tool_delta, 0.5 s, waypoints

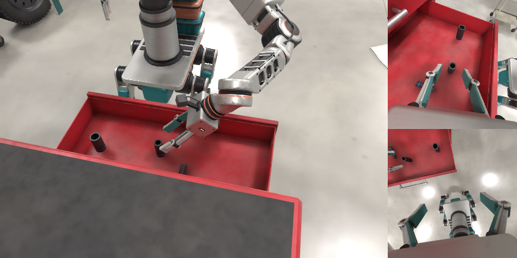R -334 475 787, 0 100 0, -97 0 25, 144. L -111 716 528, -69 72 5, 8 0 100, 60. Camera 1527, -4 79 61, 100 5 0

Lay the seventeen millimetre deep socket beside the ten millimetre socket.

R500500500500500500501 L489498546500499500480
